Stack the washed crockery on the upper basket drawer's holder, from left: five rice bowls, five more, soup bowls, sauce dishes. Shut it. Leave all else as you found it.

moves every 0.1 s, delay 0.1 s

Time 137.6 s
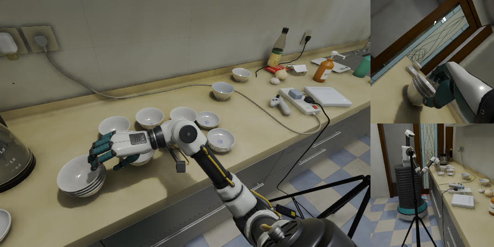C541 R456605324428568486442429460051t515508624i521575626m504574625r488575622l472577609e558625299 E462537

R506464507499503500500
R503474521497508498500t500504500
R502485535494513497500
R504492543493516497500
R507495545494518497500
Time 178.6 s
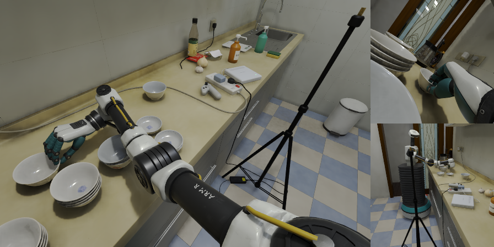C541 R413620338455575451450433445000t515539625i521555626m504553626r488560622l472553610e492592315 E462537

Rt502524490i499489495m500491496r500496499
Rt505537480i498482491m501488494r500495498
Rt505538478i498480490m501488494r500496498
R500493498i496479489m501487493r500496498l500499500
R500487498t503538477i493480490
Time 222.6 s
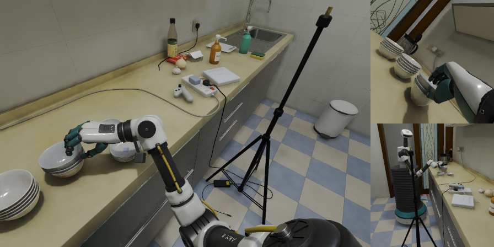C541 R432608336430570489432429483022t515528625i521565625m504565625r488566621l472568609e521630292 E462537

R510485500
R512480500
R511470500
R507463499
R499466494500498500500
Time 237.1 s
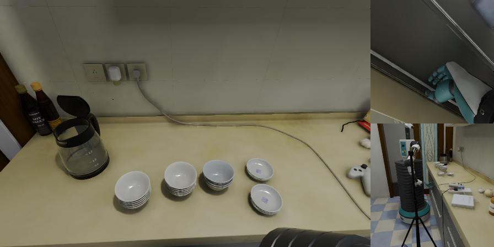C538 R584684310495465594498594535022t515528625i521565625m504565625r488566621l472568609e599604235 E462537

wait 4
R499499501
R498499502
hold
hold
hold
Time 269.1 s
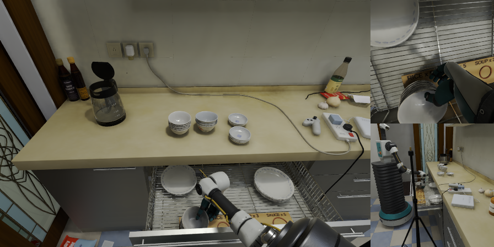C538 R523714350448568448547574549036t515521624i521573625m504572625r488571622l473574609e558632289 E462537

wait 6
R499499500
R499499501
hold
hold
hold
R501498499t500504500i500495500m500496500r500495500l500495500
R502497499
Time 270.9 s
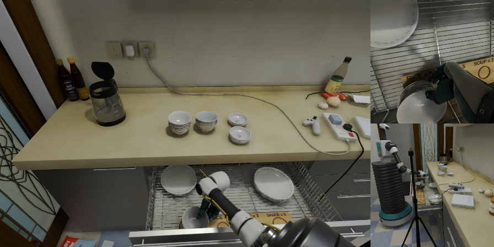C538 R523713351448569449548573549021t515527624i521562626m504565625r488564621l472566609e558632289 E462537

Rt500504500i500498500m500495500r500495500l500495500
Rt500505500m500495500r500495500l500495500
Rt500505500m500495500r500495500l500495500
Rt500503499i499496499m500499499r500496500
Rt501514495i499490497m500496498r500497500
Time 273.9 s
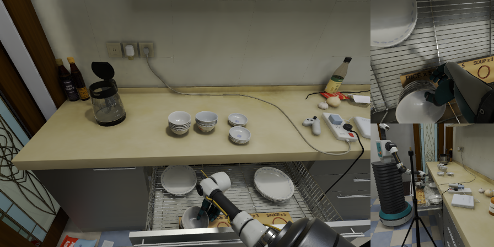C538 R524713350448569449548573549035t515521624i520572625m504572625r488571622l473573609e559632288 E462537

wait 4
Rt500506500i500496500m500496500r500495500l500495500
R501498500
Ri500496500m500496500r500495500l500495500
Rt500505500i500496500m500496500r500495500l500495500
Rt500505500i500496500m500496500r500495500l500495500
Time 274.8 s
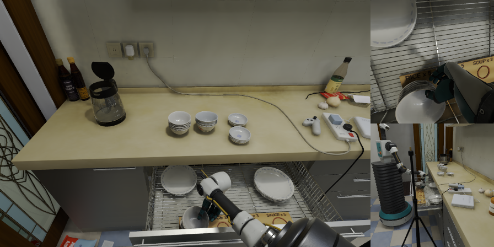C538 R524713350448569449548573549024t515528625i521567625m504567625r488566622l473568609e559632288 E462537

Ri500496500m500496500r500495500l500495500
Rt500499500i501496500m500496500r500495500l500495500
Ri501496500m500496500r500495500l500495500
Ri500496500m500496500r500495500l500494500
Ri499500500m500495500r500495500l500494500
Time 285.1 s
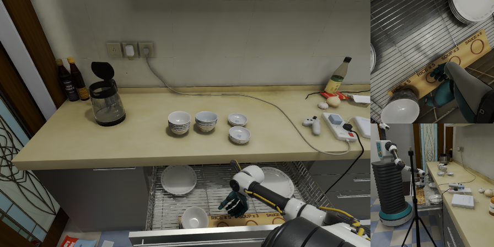C538 R554700353430567476564574520056t515511624i521582625m504583625r488583622l472585610e593611289 E462537

R539511507501517498500
R533512506502514499500
R525513505502511499500
R515509503
R506503502501503499500
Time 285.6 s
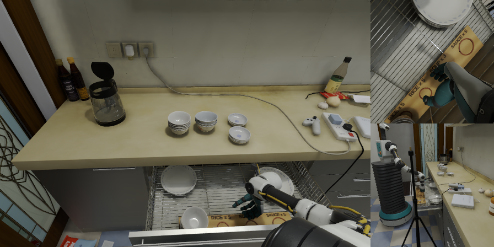C538 R569707357428569493568573507056t515511624i521582625m504583625r488583622l472585610e594609289 E462537

hold
hold
hold
R494492500501494499500t500502500i500499500r500498500l500498500
R488486500502487499500t500507500i500497500m500499500
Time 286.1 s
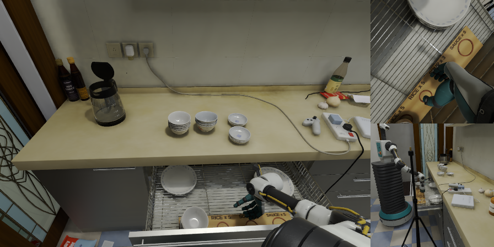C538 R569707357428569494569572507056t515511624i521582625m504583625r488583622l472585610e594610289 E462537

R485484499502483500500t500501500i500499500m500500501
R484487498502482500500t500507500i500496500m500498500
R483488498503481500500t500498500i499500500
R482489498503480500500
R482490497503480500500i500502500
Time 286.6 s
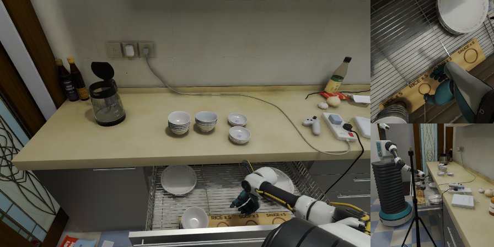C538 R561700356435571473562570534050t515515624i521579625m504581625r488581622l472583610e595607290 E462537

R481491497503481500500
R482492496503481500500
R483492496503481500500
R483492497503481500500
R482492497503481500500
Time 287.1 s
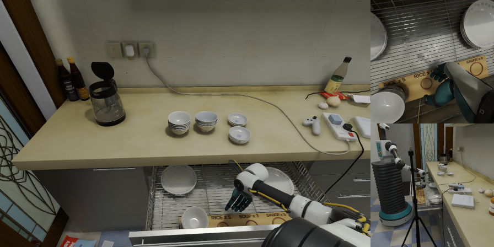C538 R554697354446572458548568555052t515513624i521580625m504581625r488581622l472583610e594609290 E462537

R482492497503481500500
R482492497503481500500
R482492497503481500500
R482492497504481500500
R482492497504481500500
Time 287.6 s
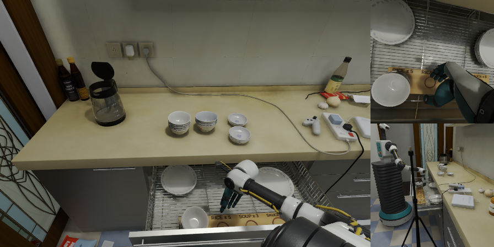C538 R545694351464576445523564573052t515513624i521580625m504581625r488581622l472583610e590613290 E462537

R482492498504481500500
R482492498503481500500
R481492499503481500500
R480492499503481500500
R480492499504481500500
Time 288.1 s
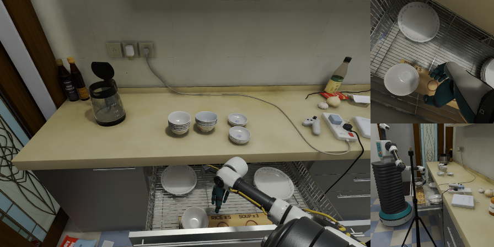C538 R537690351482579441498559580052t515513624i521580625m504581625r488581622l472583610e585618289 E462537

R481492498504481500500
R480492498503481500500
R480493499503482499500
R479493499503481500500
R478493498503481500500
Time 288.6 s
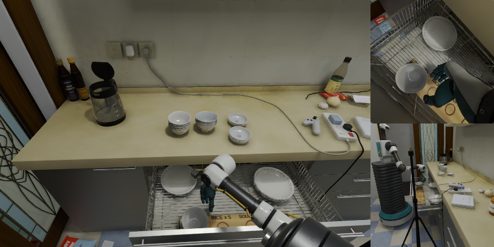C538 R527687350504583444468554578052t515513624i521580625m504581625r488581622l472583610e573626289 E462537

R478493498503481500500
R479494498502481500500
R479495498501480500500
R480496498501481500500
R480497497501481500500
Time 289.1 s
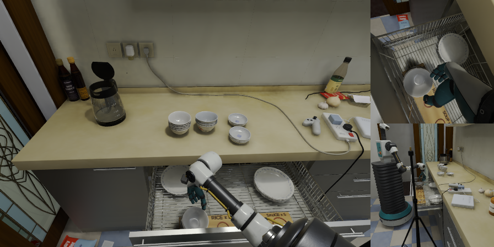C538 R518685350521585451445552566052t515513624i521580625m504581625r488581622l472583610e563631289 E462537

R481499496501481500500
R482501496500481500500
R484503497500481500500
R485505497500481501500
R486508496500484501500
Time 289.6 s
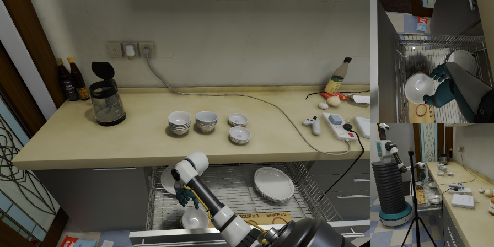C538 R510686349536585462426551544052t515513624i521580625m504581625r488581622l472583610e549635289 E462537

R488509496500488500500
R492507497500493499500
R496502498500497500500
hold
R500499499
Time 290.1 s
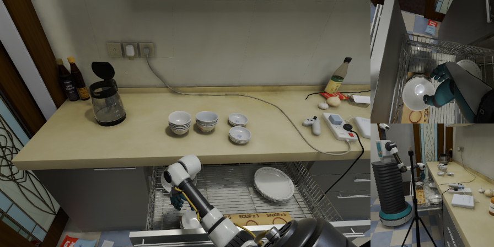C538 R506690348541585467420551531052t515513624i521580625m504581625r488581622l472583610e541636288 E462537

hold
hold
R495514498
R492530498500500501500
R491535497
R493529499501500501500
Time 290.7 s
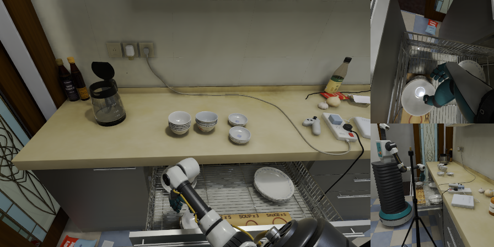C538 R504698348540585467420550531052t515513624i521580625m504581625r488581622l472583610e537636287 E462537

R494522498
R496516498
R500511497
R503508496
R504504497
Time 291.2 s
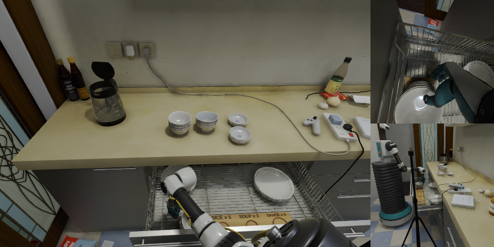C538 R502708347540586467419550532052t515513624i521580625m504581625r488581622l472583610e534636287 E462537

hold
R500498499
hold
Rt500505500i500495500m500495500r500495500l500497500
R500499498500501501500
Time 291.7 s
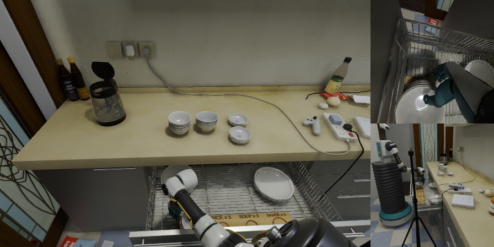C538 R503709347540586468419550532052t515513624i521580625m504580625r488581622l472583610e535636287 E462537

Rt500505500i500495500r500495500l500497500
Rt500504500i500496500m500496500r500495500l500497500
R499498499t500504500i500496500m500496500r500495500l500497500
Rt500504500i500496500m500496500r500495500l500497500
Rt500504500i500496500m500496500r500495500l500497500
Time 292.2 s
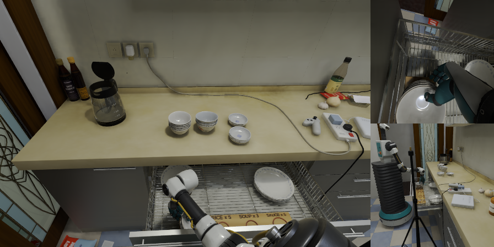C538 R503709346539586467419549532037t515520624i521573625m504573625r488572622l472577610e535637286 E462537

Rt500504500i500496500m500496500r500495500l500496500
Rt500504500i500496500m500496500r500495500
Rt500504500i500496500m500496500r500495500l500496500
Rt500504500i500496500m500496500r500495500l500496500
Rt500504500i500496500m500496500r500495500l500496500
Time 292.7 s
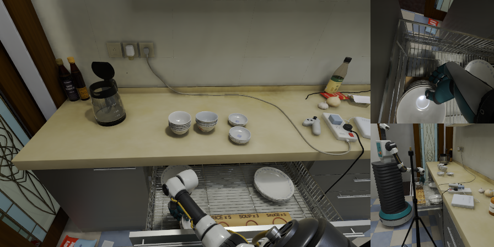C538 R503709346539586467419549532024t515526624i521566625m504566625r488564622l472571610e535637286 E462537

Rt499500500i500496500m500496500r500495500l500495500
Rt500499500i500496500m500496500r500495500l500495500
Ri500501500m500498500r500494500l500494500
Rt501512497i500497499r500500499l500494500
Rt502526491i499490496m500497498r500502500
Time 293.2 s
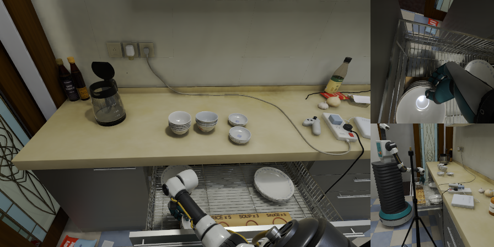C538 R503709346539586467419549532022t515526625i521563625m504563625r488557622l472564610e535637286 E462537

Rt504537484i499482493m501492496
Rt504533485i499480492m501489495r500494498
Rt503529487i499478491m501487495r501492497l500499500
Ri499477490m500487494l500498500
R500495499t503528486m500486494
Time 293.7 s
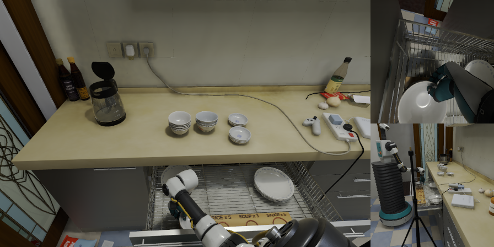C538 R503709346539586467419549532009t516538622i520562625m504562625r488557621l472561610e535637286 E462537

R500492499i500477490r500495498
R499491499t502528486
R499491500500500499500
R501496500501500493500t501529485m502489495r500499500
R502501499501500486500i504478491r500499500
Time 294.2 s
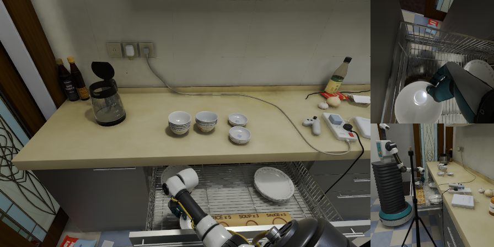C538 R503707346540586467419550532009t517537623i516561624m503561625r488553620l473559610e536637286 E462537

R502504497501500484500t500530485r500500501
R504505496500500485500r500501501
R506505496500500488500r500503501
R507504495499500490500t499530485r500504501
R506503494t498530485i504477491r500502500
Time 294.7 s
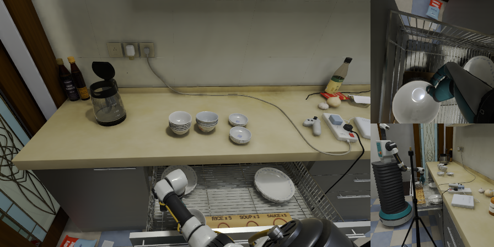C538 R505708347557576469432565535009t517536623i516561624m504561624r488554621l473559610e527636286 E462537

Rr500498499
Rr500496498
Rt497530485i504477490r500497499
hold
hold
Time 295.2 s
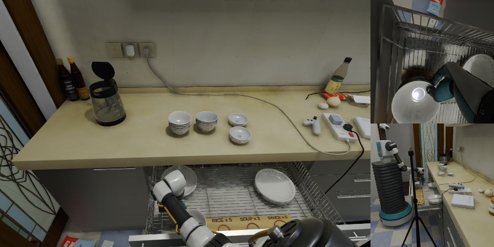C538 R505709346559575469434566534009t517536623i516561624m504560624r488552620l473559610e525636286 E462537

Rt497530485i504477490r500501501
Rt496530485
R503500496499499498500i502477490r500502501
Ri497483493
Rt502532485i495491497r501496498
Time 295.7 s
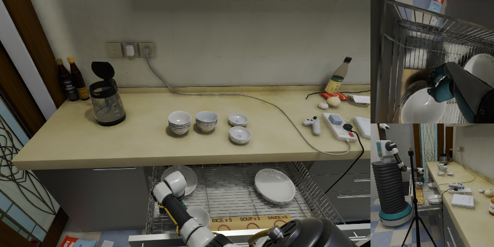C538 R505710345559574469434567534008t512535623i527555623m504561625r487556621l473559610e525636286 E462537

Rt504532484i494494497m500488494r501493497
Rt505531485i498487495
Ri498484493
Rt505530485r501496498
hold
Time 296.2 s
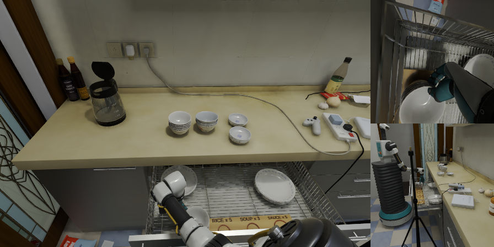C538 R505710345560574469434567533009t511536623i522558624m503561624r488554620l473559610e525636286 E462537

hold
Rt505531485r500497499
hold
Rt506531485
hold
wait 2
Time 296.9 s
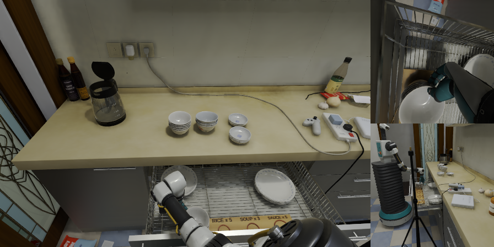C538 R506710346560574469434567533009t512536623i522558624m503561624r488554620l473559610e525636286 E462537

Rt506531484
hold
Rt507531484
Rt507531485
R500497500
Rr500499499
Rr500499500
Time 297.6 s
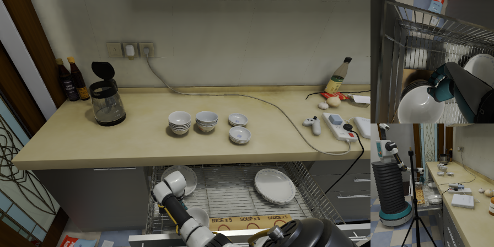C538 R506710346560574469434567533009t514536623i522559624m503561624r488553620l473559610e525636286 E462537

Rr500499500
hold
Rr500501500
Rt507531485
hold
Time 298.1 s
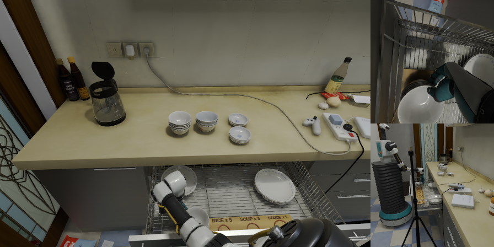C538 R506710346560574469434567533009t514536623i522559624m503561624r488553620l473559610e525636286 E462537

Rr500498499
Rr500499500
hold
Ri498482493
Rr500501501
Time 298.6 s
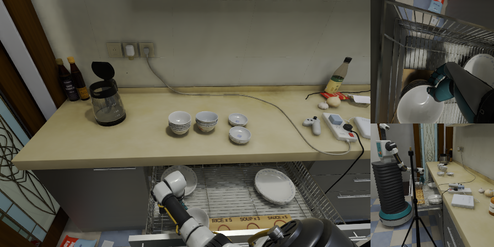C538 R506710346560574469434567533009t515536623i522559624m503561624r488552620l473559610e525636286 E462537

hold
Ri500481492r500502501
Rt504530485i500480491m501490495
Ri500479491
Rt502530485i499480491
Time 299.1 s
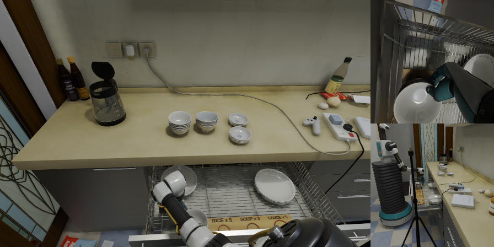C538 R506710346560574469434567533008t517536623i521560625m503559624r488554621l473559610e525636286 E462537

Rm501491496
hold
hold
Rt502530485
hold
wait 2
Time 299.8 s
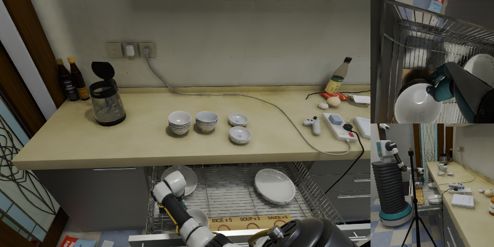C538 R506710346560574469434567533008t517536623i522560625m503560624r488554621l473559610e525636286 E462537

Rt501527486i498481492
Rt500524489i498483493m501492497
Rt500521491i498485494m501493497
Rt500520492m501493498
Rt500518493i499486495m501494498
Rt500518493i500487495
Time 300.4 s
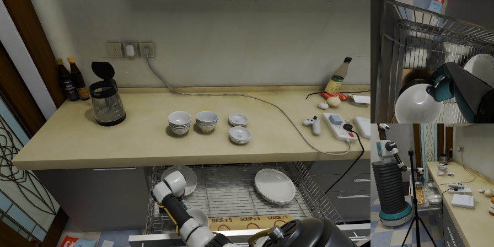C538 R506709346560574469434567533009t516535624i521560625m503560624r488554621l473559610e525636286 E462537

Rt500517493
hold
Rt500517494i499488496r500501500
Rt500517494m501495498
Ri499489496
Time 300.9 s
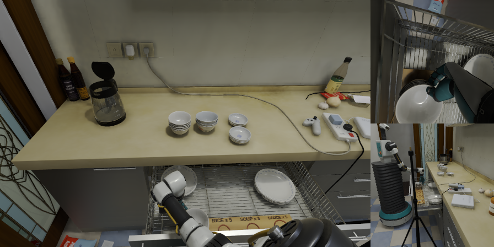C538 R506709346560574469434567533009t516535624i522560625m504560624r488555621l473559610e525636286 E462537

Rt500517494r500499500
hold
Rt500516494
Rr500501500
hold
hold
Rr500499500
hold
hold
Rr500501500
hold
hold
Rr500499500
hold
hold
Rr500501500
hold
hold
Rt501516494r500499500
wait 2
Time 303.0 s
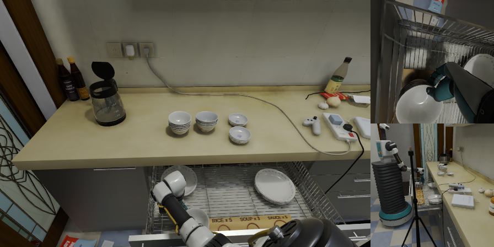C538 R506709346560574469434568533010t516535624i522559625m504560624r488555621l473559610e525636286 E462537

Rr500501500
hold
hold
Rr500499500
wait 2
Rr500501500
hold
Ri498488496
Rm500495499r500499500
hold
Ri499488495
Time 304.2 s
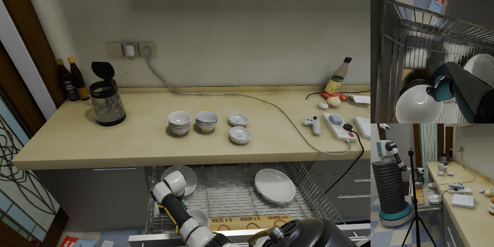C538 R506709346560574469434568533010t516535624i521560625m504560624r488555621l473559610e525636286 E462537

Rr500501500
hold
Rm501496498
Rt500515494r500499500
R501499498t500514495i500489496
R501501497t500513495i500490496r500499500
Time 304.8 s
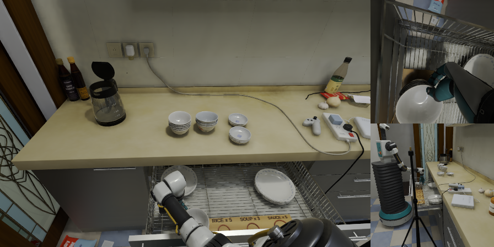C538 R506709346560574469434568533010t515534624i521559625m504560624r488555621l473559610e525636286 E462537

R502502496t500512496i499491497m500497499r500501500
R503503495
R504504494t500511496i499492497
R505505494
R506505494r500499500
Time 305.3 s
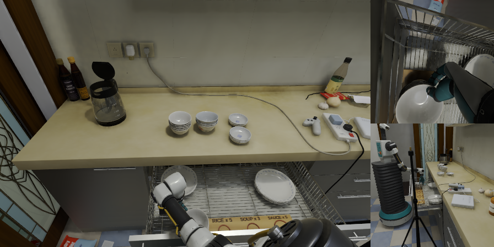C538 R506711345560574469434567534010t515534624i521559624m504560624r488555621l473559610e526636286 E462537

R505503495t500510497
hold
R504502496r500501500
Rm500498499
Rm500498500
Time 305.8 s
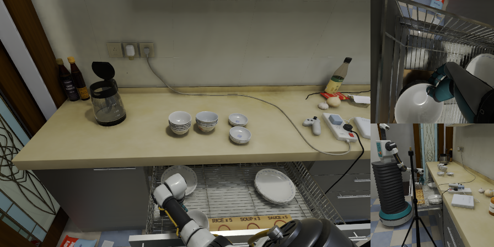C538 R506712344560574469434567534009t516534623i521559624m504559624r488555621l473559610e526636285 E462537

Rr500499500
R500498499500500500500r500499500
hold
Rr500501500
Rt499511497i499490497m500497499r500499500l500498500
hold
R500498499500500500500r500499500
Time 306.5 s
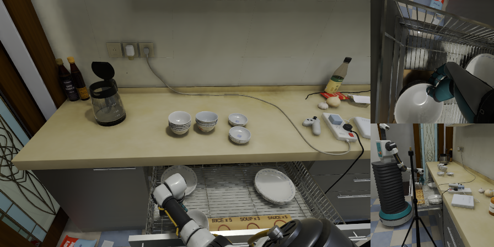C538 R506711345559574469434567534009t515534624i521559625m504559624r488554621l473557610e526636285 E462537

Ri500490497
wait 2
R503500497500500499500t500508498i500494498m500498499
R505502496499500498500t500502500i500499500m500499500
Rt500498500i500502500m500502500r500502500l500502500
R504501496t500496500i499503500m500504500r500504500l500504500
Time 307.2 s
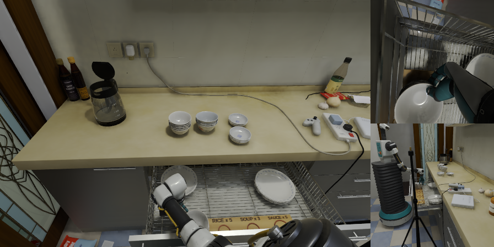C538 R506712345560574469435568534011t515534624i521560625m504559624r488554621l473557610e526636285 E462537

Rt500493500i499506500m500507500r500510500l499509500
Rt500484499i499515499m500516500r500519501l500515500
Ri500516499m500516500
R500499498t500491500r500512500l501511500
Rt500498500i501502500m500502500l500507499
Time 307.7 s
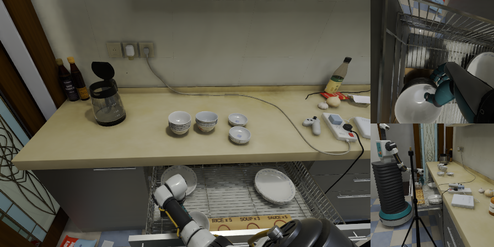C538 R507712344561573468435568533045t515517624i521578625m504577625r488573622l473573610e526636285 E462537

Ri500497501m500498501
Rr500501500
Rl500501500
Rt500496501i500503500m500503500r500505500l500504500
R498497500
R496496501t500497500l500503500
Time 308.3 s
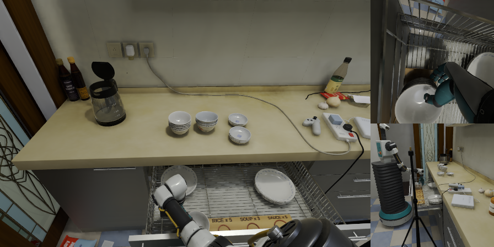C538 R507712344561573468435568533046t515516624i521577625m504577626r488577621l473580609e526636285 E462537

R495492502r500501500
R496486501
R497476501
R498467500
R500458499
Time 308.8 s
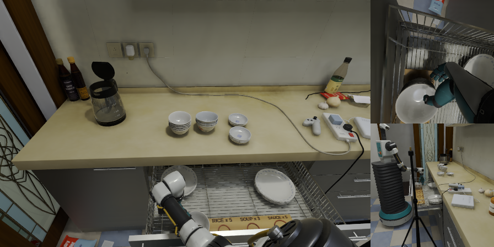C538 R505707345560573469435568533052t515513624i521580625m504580625r488581621l473583609e525636285 E462537

R499454499500501500500
R496461500500506499500
R492470501500512499500
R488477502500517499500
R486481503500519500500
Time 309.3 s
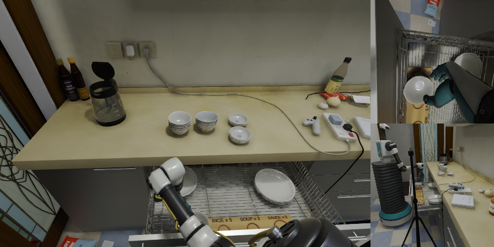C538 R503688345558573464438568539052t515513624i521580625m504580625r488581621l473583609e527637285 E462537

R485484503500519500500
R484486503501520500500
R484487503501520500500
R484487504501519500500
R484487505501520500500
